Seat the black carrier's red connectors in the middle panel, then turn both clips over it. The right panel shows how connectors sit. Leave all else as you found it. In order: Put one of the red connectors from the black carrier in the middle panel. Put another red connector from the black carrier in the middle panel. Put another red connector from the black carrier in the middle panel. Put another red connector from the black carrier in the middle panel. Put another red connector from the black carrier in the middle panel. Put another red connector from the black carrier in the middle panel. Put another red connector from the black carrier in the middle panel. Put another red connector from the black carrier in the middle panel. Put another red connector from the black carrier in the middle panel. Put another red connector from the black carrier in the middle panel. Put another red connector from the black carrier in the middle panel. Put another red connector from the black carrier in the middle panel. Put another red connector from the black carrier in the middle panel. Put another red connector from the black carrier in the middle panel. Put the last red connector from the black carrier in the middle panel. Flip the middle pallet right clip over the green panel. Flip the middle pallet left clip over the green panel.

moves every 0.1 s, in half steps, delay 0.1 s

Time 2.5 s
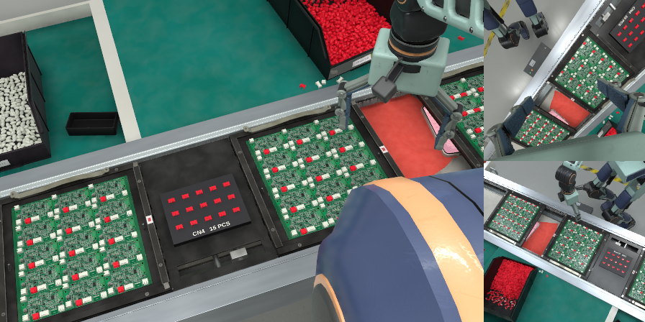C551 R551665393500600500406500534138e566568311

hold
B503500505
B509500518
B517501535
B525502550
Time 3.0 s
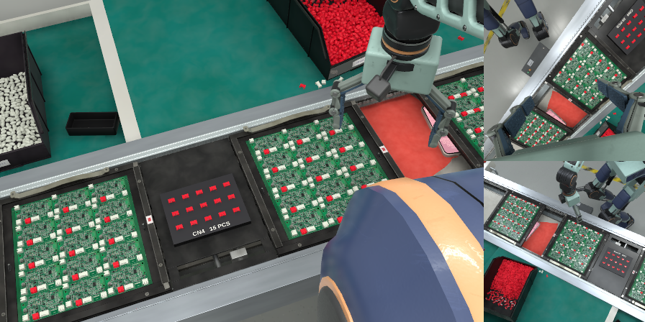C551 R545665395500600501404500529138e565568314

B531502560
B533502566
B532502565
B529502559
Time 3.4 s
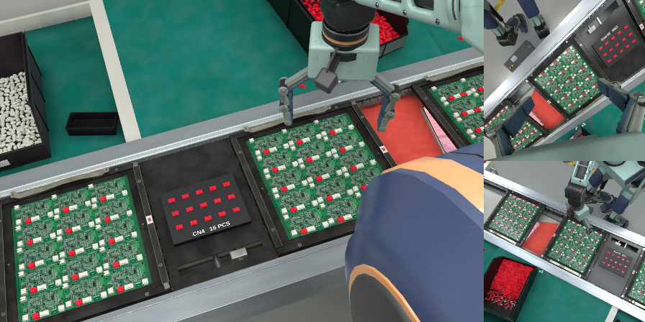C551 R523665401500600500400500510138e558568325

B524501547
B517501533
B508501515
hold
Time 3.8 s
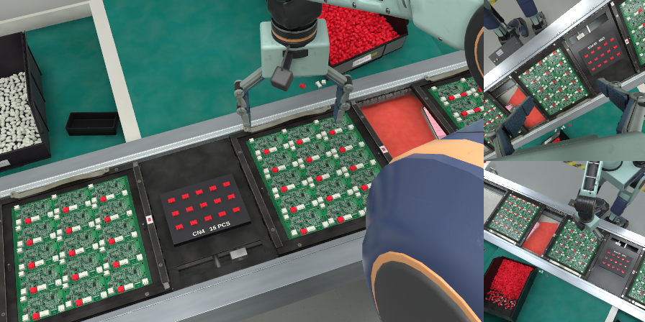C551 R511665403500600500400500499138e553568331

hold
hold
hold
hold
R496502498499504502460
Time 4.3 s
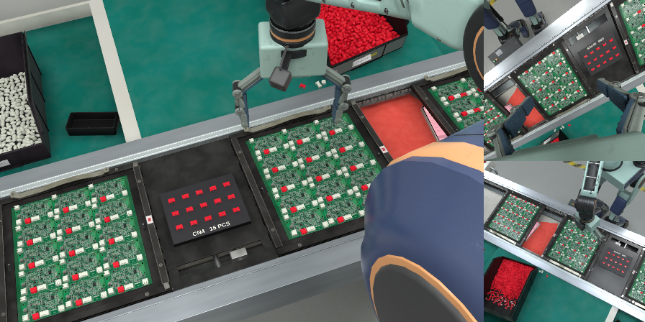C551 R511665403500600500400500500138e553568331

R491506495497508501460
R482510490495514502460
R474514488493522505460
R469520485492528507460
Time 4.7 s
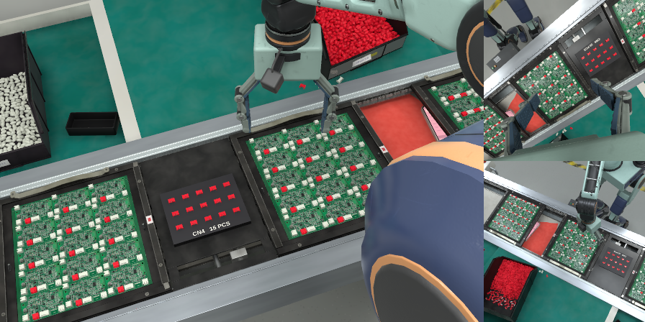C551 R507667401498600497401498510103e552569332

R467524485492532507460
R467528485492532507460
R467530485491532509460
R469532485489534508462
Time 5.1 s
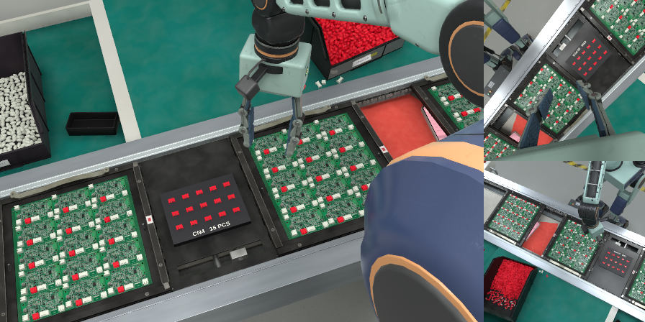C551 R500673398491599492406494534045e549571335

R471532486489534508500
R473534487491532509500
R475536487492532507500
R477538488490532506500
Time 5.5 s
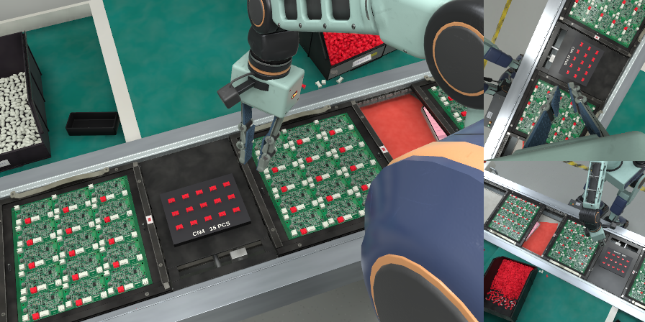C551 R494680395483598488418493557022e547573337

R476538489489532508500
R480540491491534509500
R482540490491534509500
R482540490492532507500
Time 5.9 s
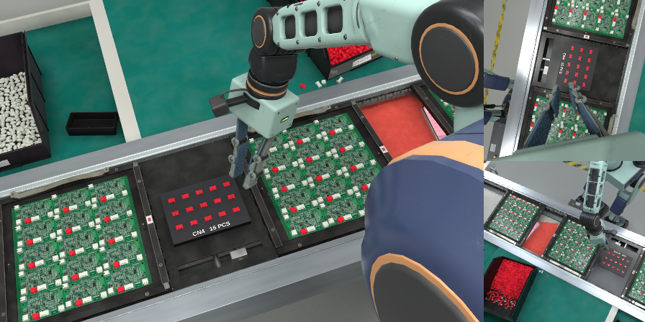C551 R490689393474596485435494576022e546575340

R483542493492532507500
R484544491489534508500
R488542493489532508500
R489536496492528507500
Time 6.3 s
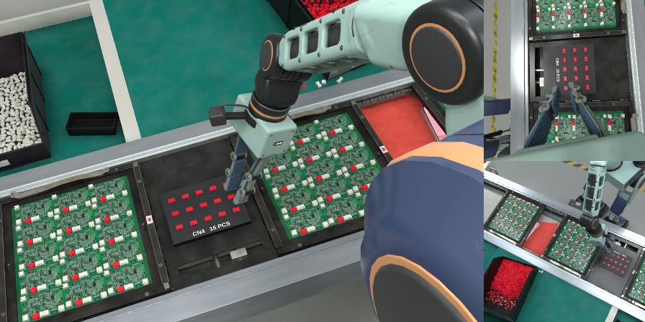C551 R486698392466593486456498590022e545578344

R491530495494524506500
R495522497495518504500
R496516498496512503500
R496510500
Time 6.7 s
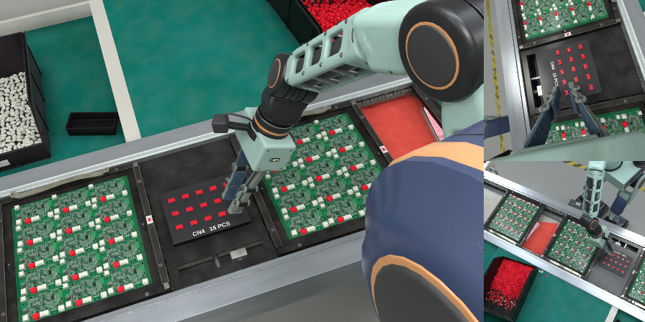C551 R485704391461591487469500595022e545579346

R498504499500502500500
hold
hold
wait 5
R504508502500500500495
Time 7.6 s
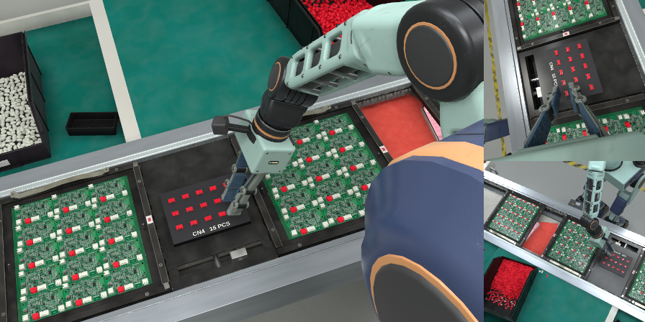C551 R485704391461591488470500595022e545579346

R505514503500500500492
R504516502
R502512501
R501510498
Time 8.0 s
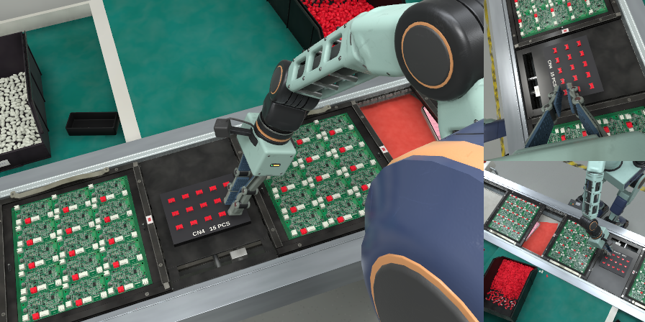C551 R485707392461591488470500595014e545581348

R501508498
R500506500
hold
R500502500
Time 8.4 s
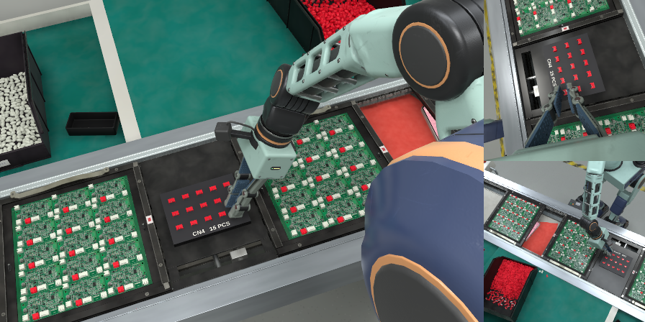C551 R485708391461591488470500595014e545581348

hold
hold
R500500500
R500498500500500500493
hold
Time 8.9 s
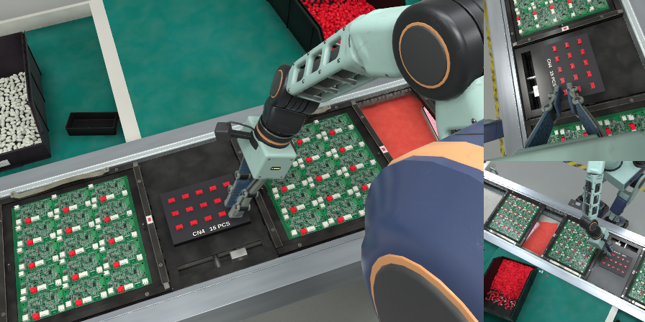C551 R485708391461591488470500595014e545581348

hold
hold
hold
R500500500500500500497
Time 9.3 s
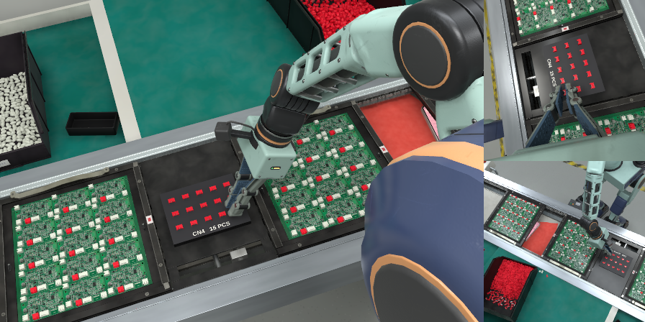C551 R485708391461591488470500595008e545581348

hold
hold
R500492500
R502486501
R510484499499500502500
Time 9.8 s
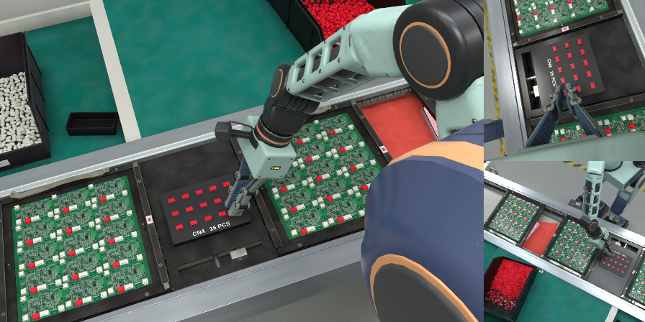C551 R485707392461591488470500595008e545580347

R522486494
R541488488498500504500
R556490485498500504500
R574496481497500505500
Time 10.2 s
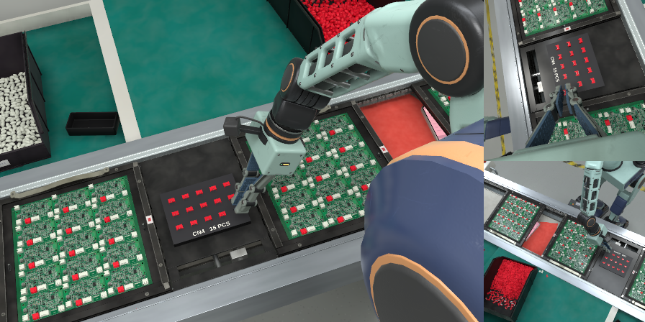C551 R492704389459590487470500595008e551577345

R583500477499500506500
R586500476499500506500
R586500476497500505500
R577502480495500504500
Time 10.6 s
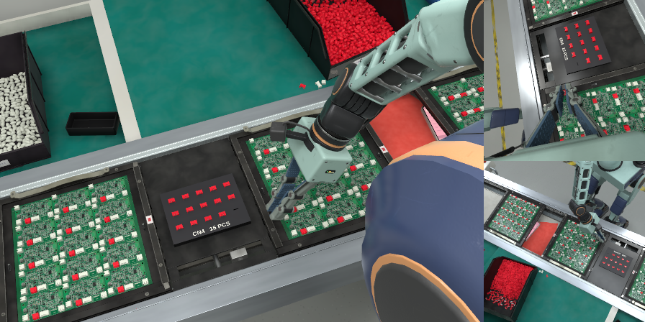C551 R510704384455588487470499596008e562573343

R561506483498498504500
R546512486498498504500
R531514489
R516514495
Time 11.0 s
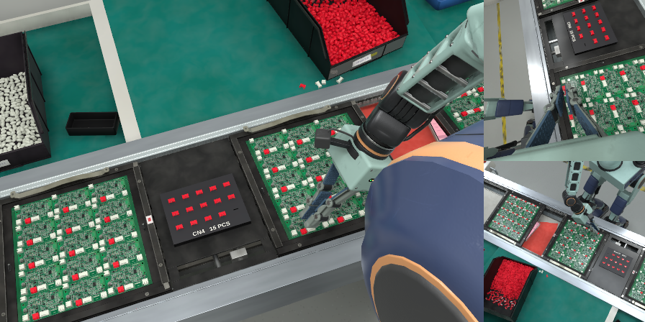C551 R522706381452586485470499595008e568572344

R508510498
R503506499
hold
hold
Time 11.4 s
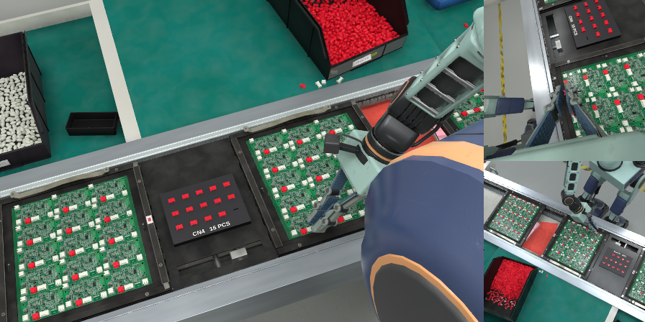C551 R524707380452586485470500595008e568573345

hold
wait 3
R503504506
R506510510
R504512509
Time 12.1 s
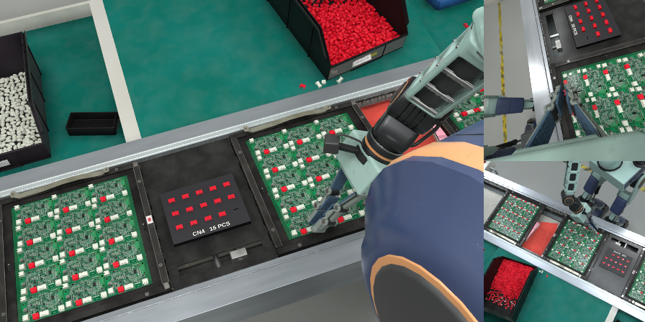C551 R524708381452586485470500595008e569574346

R501508503
R500504500
R500504500
R499504502
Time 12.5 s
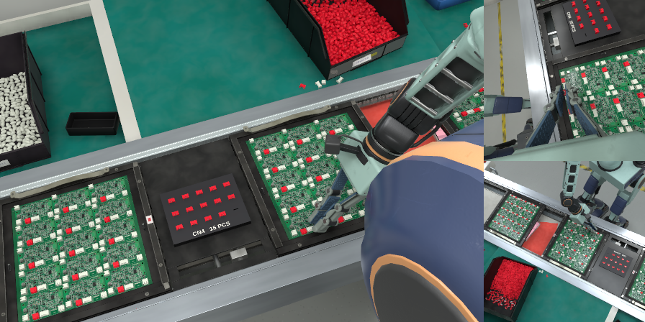C551 R524710382452586485470500595008e569575347

R498504504
R499504506
R499504506
R499502502
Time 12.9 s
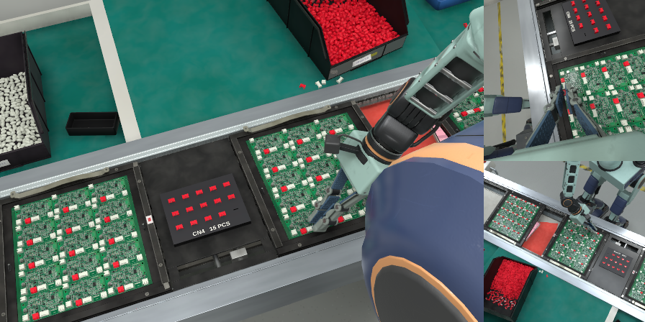C551 R524710382452586485470500595008e568575348

R498502499
R500502496
hold
R504504497
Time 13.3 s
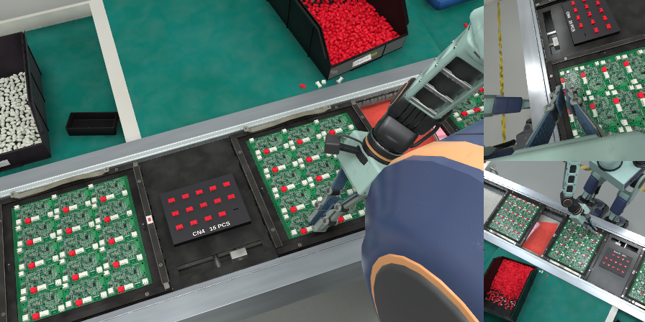C551 R524710382452586485470500595008e569575347

R505504503
R504504502
R499502502499500497500
hold
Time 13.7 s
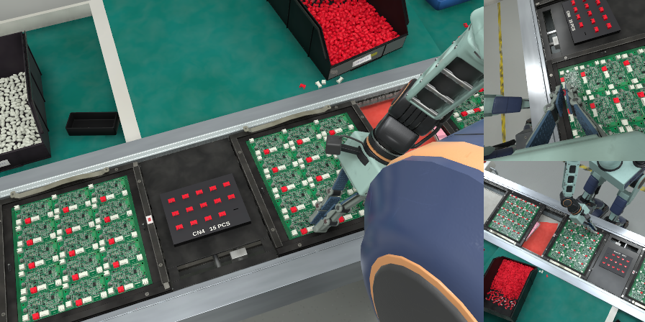C551 R525710382452587485470500595008e568575348

hold
hold
R498502499503500495500
R496502498504500489500
